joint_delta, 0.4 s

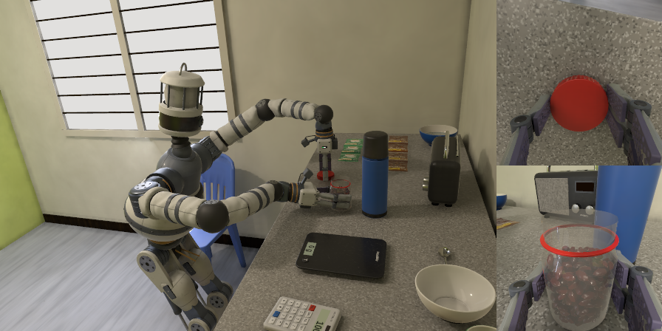R joints 115 24 80 101 11 52 92, 611 30 41, 90 39 -21, 40 -92 0, 64. L joints 145 28 54 64 -55 -88 37, 519 237 27, 0 0 -100, -18 98 0, 63. Torso joints 391. Camera 786 -1147 655, -36 85 -38, 93 35 -10

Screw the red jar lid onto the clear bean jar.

R507498502506509510498490 L552429492421560429660490
